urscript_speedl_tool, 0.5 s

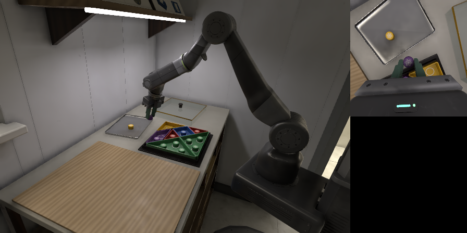R -108 450 967, -18 97 17, 67 0 74, 29. Base. Camera 548, 2 42 91, 100 -6 0

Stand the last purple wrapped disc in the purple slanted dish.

speedl(in_tool([-0.192, -0.022, 0.009, -0.02, 0.00, 0.08]), a=5)
rq_move(197)
set_base([0.000, 0.000, 0.000])
